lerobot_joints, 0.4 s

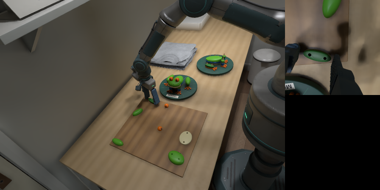R joints 1 58 84 -4 33 120, 677 -21 32, 7 -4 -100, 88 -47 8, 67. Torso joints 268. Base. Camera 302 673 748, 38 -65 -66, -92 -35 -18
{"j1.pos": 1.1, "j2.pos": 58.1, "j3.pos": 84.2, "j4.pos": -3.8, "j5.pos": 33.5, "j6.pos": 119.9, "grip.pos": 74, "t1.pos": 268.4, "forward.pos": 0.0, "left.pos": 0.0, "turn_left.pos": 0.0}

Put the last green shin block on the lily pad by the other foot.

{"j1.pos": 1.1, "j2.pos": 59.4, "j3.pos": 84.0, "j4.pos": -3.9, "j5.pos": 32.3, "j6.pos": 120.0, "grip.pos": 74, "t1.pos": 268.4, "forward.pos": 0.0, "left.pos": -0.2, "turn_left.pos": 0.0}
